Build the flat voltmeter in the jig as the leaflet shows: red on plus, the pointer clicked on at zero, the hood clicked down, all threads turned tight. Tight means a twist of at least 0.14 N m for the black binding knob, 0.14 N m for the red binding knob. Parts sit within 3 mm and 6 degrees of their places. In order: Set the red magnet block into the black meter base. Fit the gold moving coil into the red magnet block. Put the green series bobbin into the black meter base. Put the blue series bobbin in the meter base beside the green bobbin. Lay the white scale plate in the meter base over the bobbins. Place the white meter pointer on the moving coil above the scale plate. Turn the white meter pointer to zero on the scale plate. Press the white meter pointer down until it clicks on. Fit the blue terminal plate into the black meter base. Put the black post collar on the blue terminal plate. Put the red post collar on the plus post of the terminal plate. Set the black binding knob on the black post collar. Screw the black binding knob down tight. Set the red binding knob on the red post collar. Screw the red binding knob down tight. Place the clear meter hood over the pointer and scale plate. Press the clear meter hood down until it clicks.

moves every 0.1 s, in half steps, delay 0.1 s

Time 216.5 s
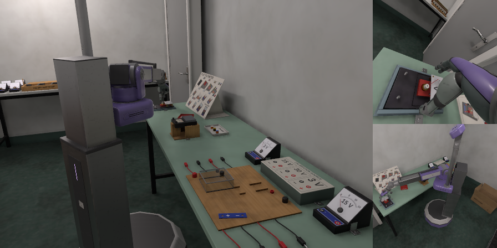C517 R453626832500600500513500599093t515492622i524603619m506602623r491531579l482532570e449572780

Rt500510500i500492503m501489500
Rt500511500i500493502m501489500
Rt500511500i500493502m500489500
Rt500510500i500491501m500489500
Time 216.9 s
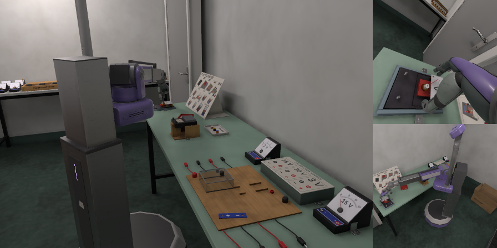C517 R453626832500600500513500599071t515504622i523593622m507588623r491531579l482532570e449572780

Rt500508500i500490501m500489500
Rt500506500i500490500m500489500
Rt500506500i500490500m500489500
Rt500506500i500492500m500494500
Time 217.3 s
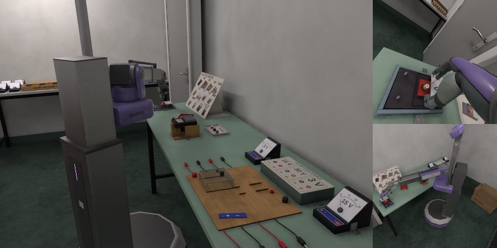C517 R453626832500600500513500599048t515514622i523580623m506574623r491531579l482532570e449572780

Rt500507500i500491500m500495500
Rt500507500
Rt500507500i500494500
Rt500504500
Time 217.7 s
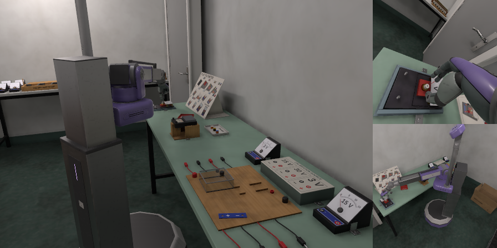C517 R453626832500600500513500599032t515522622i523570623m506568623r491531579l482532570e449572780

Rt500505500
R501498497500496500500t500503500
R501498497500488500500
R501498497500478500500
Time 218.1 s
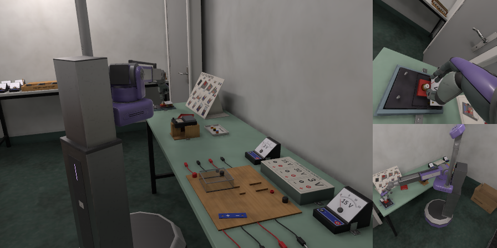C517 R453626832500600500511500599026t515527622i523568623m506568623r491531579l482532570e450572780

R500500500500466500500
R500502500502454499500
R502504499501446502500
R502504499501444502500
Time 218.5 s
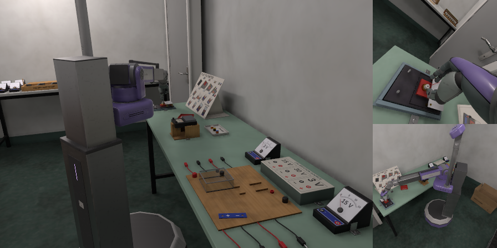C517 R453627833500600500485500599025t515527622i523568623m506568623r491531579l482532570e457573782

R503502501500444500500
R502502499500444500500
R500502500500446500500
R500502500501454502500
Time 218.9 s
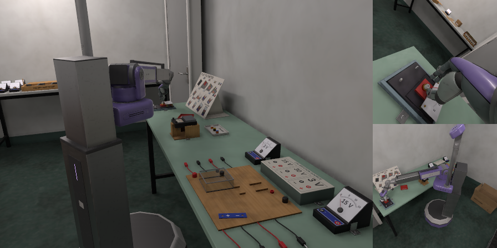C517 R453628833500600500447500585025t515527622i523568623m506567623r491531579l482532570e466574788

R502502499501466502500
R501500497500478500500
hold
hold
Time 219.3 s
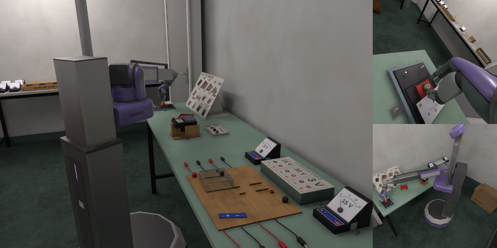C517 R453629833500600500430500571025t515527622i523568623m506567623r491531579l482532570e469575792

hold
R501498497
R501502497501500502500
R501504497
R499506498501500502500
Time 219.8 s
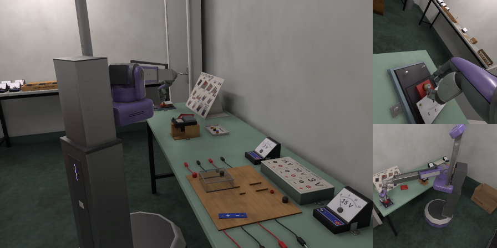C517 R454630833499600501430499571025t515527622i523568623m506567623r491531579l482532570e469576792

R499508498
R501508497503500501500
R501508497503500503500
R500508496
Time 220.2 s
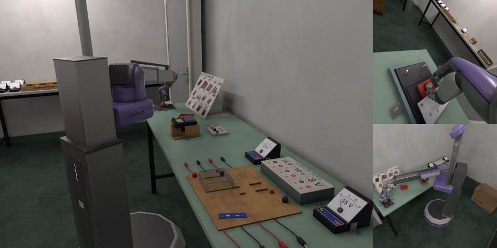C517 R453632833498600502430497571025t515527622i523568623m506567623r491531579l482532570e470578791

R500508496
R501506497501500502500
R501506497
R499506498
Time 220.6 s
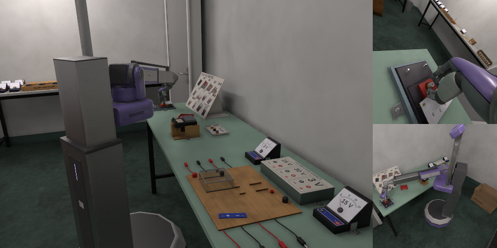C517 R454634833497600502430496571025t515527622i523568623m506567623r491531579l482532570e471580791

R499506498
R499504498
R501502497
hold
